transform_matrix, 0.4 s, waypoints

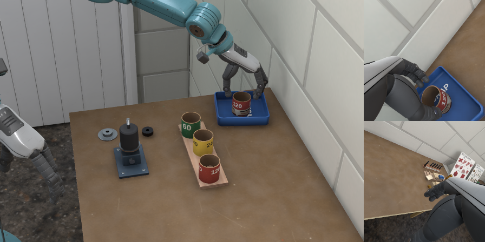R 566 -103 262, 0 0 -100, 100 0 0, 96, tips 15 -12 123, 21 106 124, 4 106 125. L 626 560 66, 0 0 -100, -86 -50 0, 54, tips 16 -12 124, 24 -80 125, 7 -81 126. Base. Camera 1141 -562 916, -42 67 -61, 85 53 0
right matrix: 0.000 1.000 -0.001 0.566 1.000 0.000 0.000 -0.103 0.000 -0.001 -1.000 0.262; gripper: 0.096; thumb: 0.015 -0.012 0.123; index: 0.021 0.106 0.124; middle: 0.004 0.106 0.125
left matrix: 0.503 -0.864 0.000 0.626 -0.864 -0.503 0.002 0.560 -0.002 -0.001 -1.000 0.066; gripper: 0.054; thumb: 0.016 -0.012 0.124; index: 0.024 -0.080 0.125; middle: 0.007 -0.081 0.126
base: 0.000 0.000 0.000

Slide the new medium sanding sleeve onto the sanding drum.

left matrix: 0.143 -0.990 0.002 0.654 -0.990 -0.143 0.001 0.427 0.000 -0.002 -1.000 0.094; gripper: 0.063; thumb: 0.016 -0.007 0.124; index: 0.024 -0.085 0.125; middle: 0.007 -0.086 0.125
